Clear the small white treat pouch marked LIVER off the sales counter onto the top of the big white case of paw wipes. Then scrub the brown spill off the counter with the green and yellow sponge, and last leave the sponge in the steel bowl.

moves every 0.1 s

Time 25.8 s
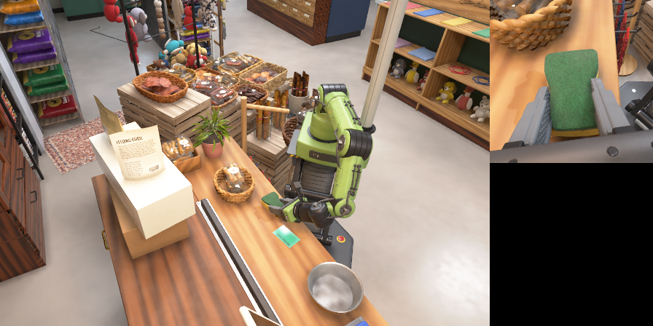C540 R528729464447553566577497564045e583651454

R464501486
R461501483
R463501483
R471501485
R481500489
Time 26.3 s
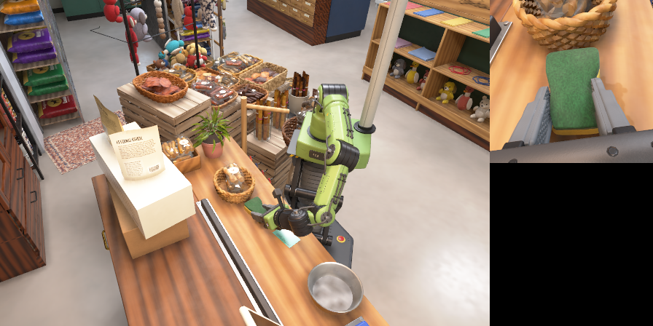C540 R512729456448553567578497563045e576663454

R494500493
R506501498
R519501503
R529500509
R535500512
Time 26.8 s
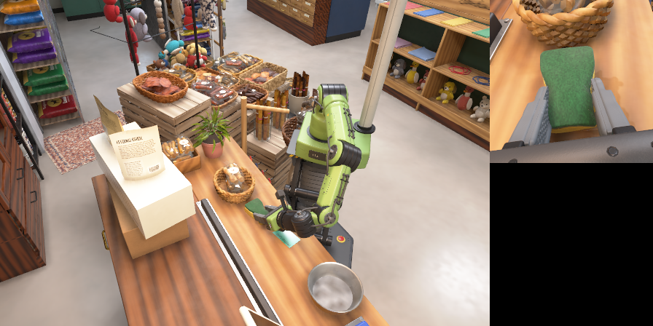C540 R517729455447553566577497564045e579661454

R536499513
R529495509500499499500
R520489503500498499500
R512479493499495499500
R509470485499492499500
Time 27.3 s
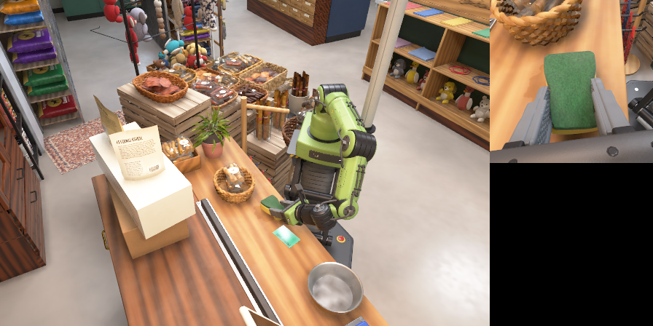C540 R530725457444553564574497567045e588650454

R510471476499489499500
R513477470498486498500
R515482464498483498500
R516485462498481498500
R517486460498480498500
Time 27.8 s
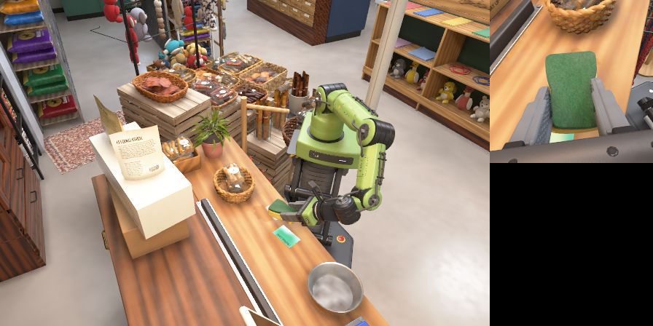C540 R537714441432557546554497584045e599642456

R517486461498481498500
R517488461498481498500e514498504
R517490460498481497500
R518492460498480497500
R518495460499480497500
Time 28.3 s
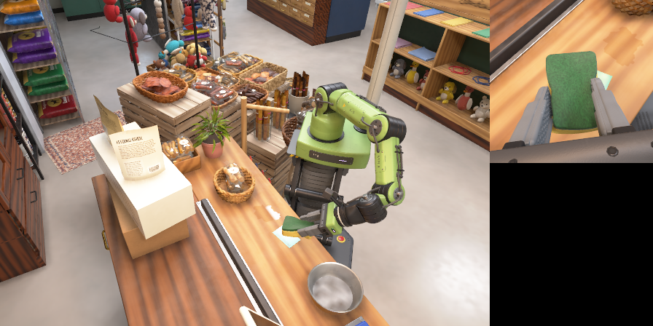C540 R546709420423561519522498597045e607640459

R519497461499481497500
R518499461499481497500
R519500460499480497500
R519500460499480497500
R520500461499481497500
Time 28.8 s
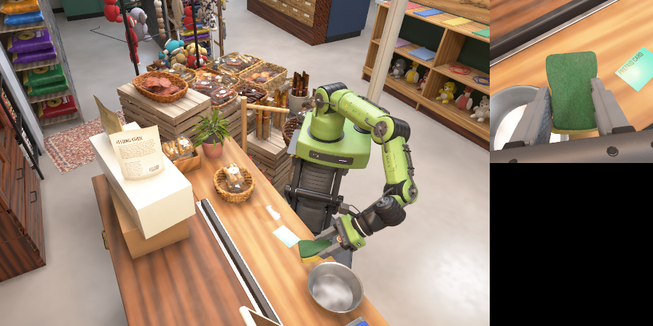C540 R557708399425565491488499599045e611642459

R520500461500481497500
R519500463500481497500
R516499466500483497500
R512499475500487497500
R508499484500491498500
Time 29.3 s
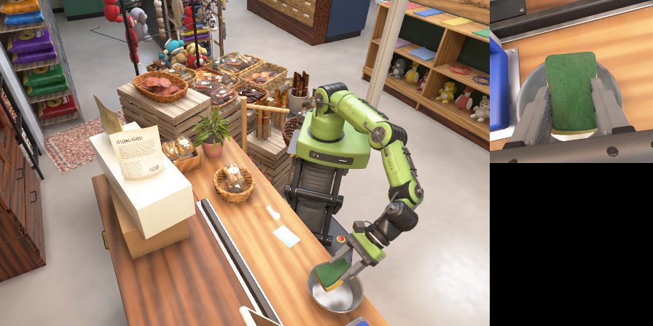C540 R566709380434569471459499591045e609647458

R504499493
hold
hold
hold
hold
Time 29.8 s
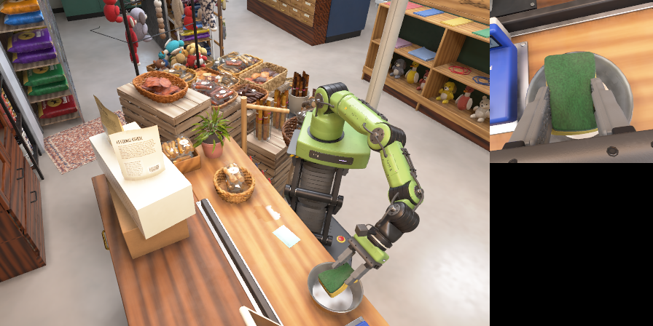C540 R567709378436569468455500589045e608648458

hold
R498499502
hold
hold
hold
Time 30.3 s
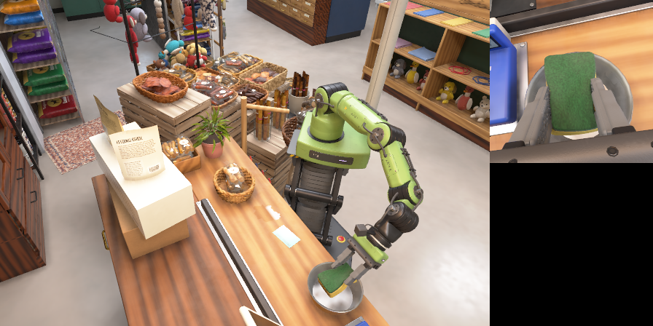C540 R567709378436569468455500590045e608647458

R499505501
R499512501
R499518502
R499521502
R499522502
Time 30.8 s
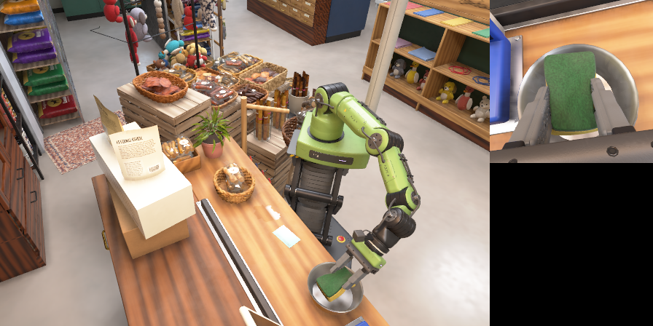C540 R567716378435569468456500590045e608653457

R499521501
R500518502
R500515502500499500500
R500508502
hold
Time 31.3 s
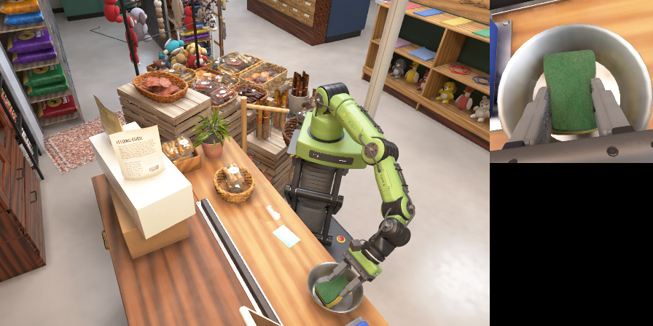C540 R567725378436569468455500589045e607661457

hold
hold
R499498501500500500525
hold
hold
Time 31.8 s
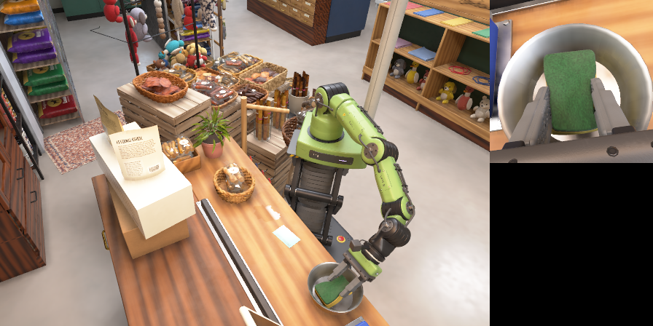C540 R567725378436569468455499589045e606661457

hold
hold
hold
hold
hold
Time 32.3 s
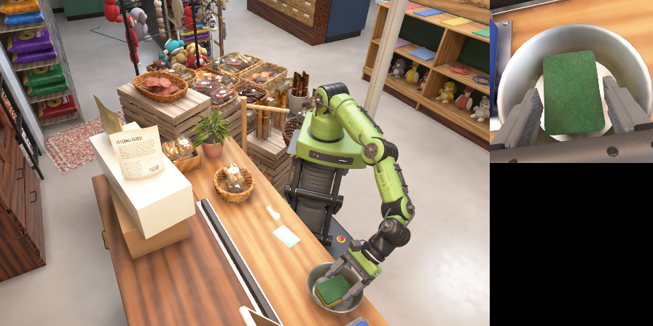C540 R567725378436569468455499589070e606661457

R500495502
R501488503
R503478504
R505467504
R506459505500500500524
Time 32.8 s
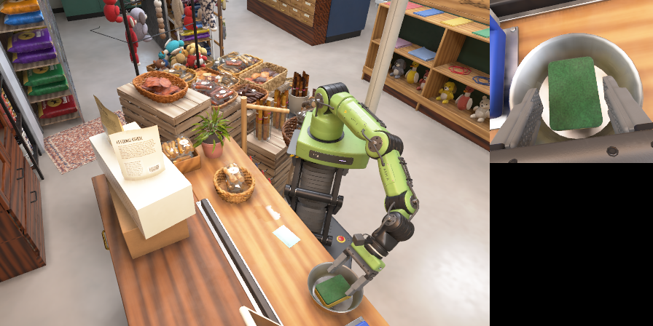C540 R568717379436569468455500589070e609653458

R507455506
R508455506
R508458506500501500500
R507466506
R505475505
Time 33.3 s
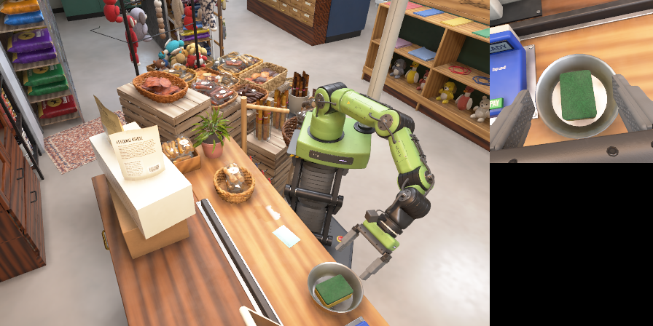C540 R573697381436569468455500589094e613637461

R502485503
R500493502
hold
hold
hold
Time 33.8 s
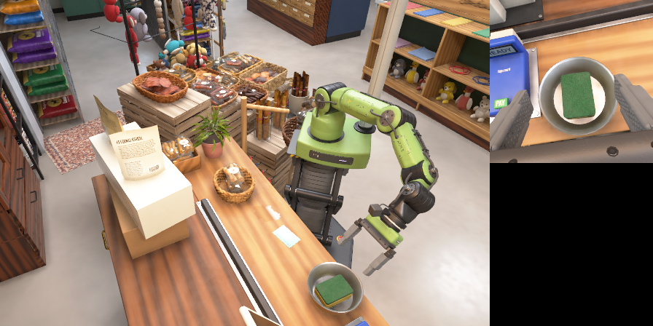C540 R573693381435569468455499589094e614635462

hold
hold
hold
hold
hold
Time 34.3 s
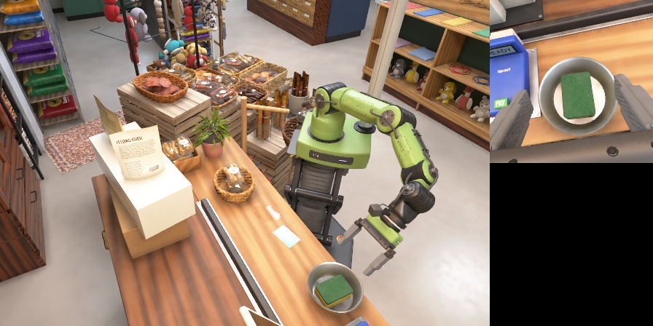C540 R573693381435569468455500589094e614635462

hold
hold
hold
hold
hold
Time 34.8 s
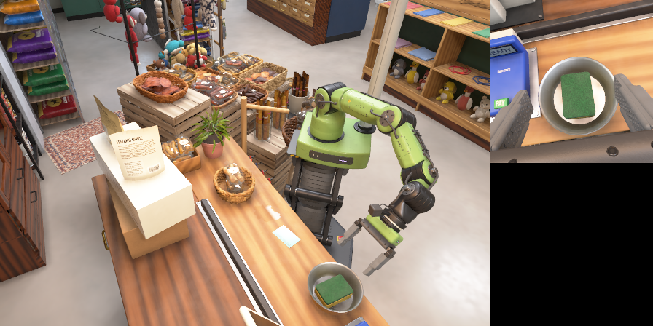C540 R573693381435569468455500589094e614635462

hold
hold
hold
hold
hold
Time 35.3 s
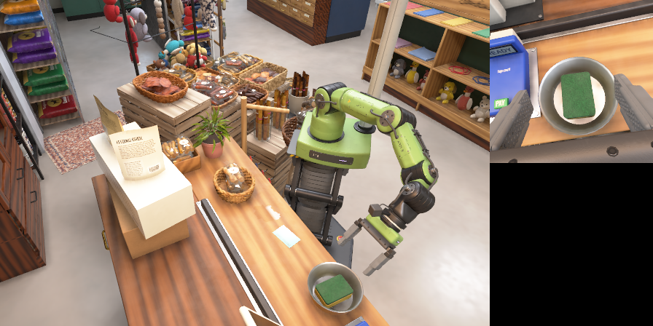C540 R573693381435569468455500589094e614635462

done
